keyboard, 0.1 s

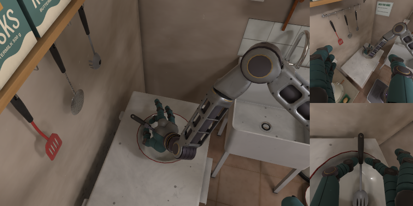R -51 1144 677, -43 60 67, 53 -43 73, 23, tips 0 -26 231, 37 131 229, 0 25 234, -37 131 229. L 116 449 58, -35 48 81, 93 4 37, 202, tips 0 120 232, 37 -117 234, 0 -117 234, -37 -117 234. Camera 1262, -2 81 59, 100 2 0

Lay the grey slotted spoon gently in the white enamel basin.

R> d6 r15 s2 k1 z6 index 0 4 -3 ring 0 4 -3
